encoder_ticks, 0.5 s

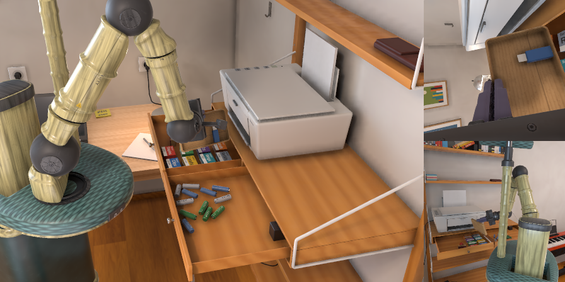R joints -38 26 5 141 -73 -66 88, 217 408 1180, -33 89 -30, 33 -19 -92, 3. Torso joints 802. Camera 884 -621 1798, -45 74 -50, 85 52 0
1611,2347,2100,3652,1223,1297,3051,3,802

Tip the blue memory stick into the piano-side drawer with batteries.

1755,2354,1998,3632,1050,1215,3081,0,802
